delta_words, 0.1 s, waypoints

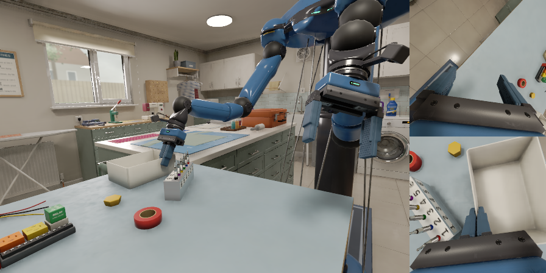R -155 202 691, -31 87 -39, -77 0 63, 7. L 236 81 353, -32 87 -38, -95 -30 10, 94. Camera 256, -1 17 99, 100 4 0

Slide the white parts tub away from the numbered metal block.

R left 1 down 2 near 1 tipaway 0 open 23 L right 0
